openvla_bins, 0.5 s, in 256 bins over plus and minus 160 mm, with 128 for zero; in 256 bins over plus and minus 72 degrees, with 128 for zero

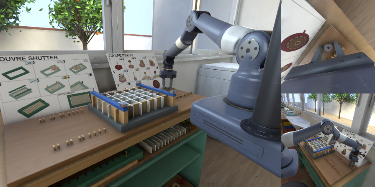R 191 -45 1135, -1 96 29, 99 -3 13, 40. Base. Camera 317, 2 -96 -29

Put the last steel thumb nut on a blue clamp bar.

128 128 128 128 127 128 1 128 128 128
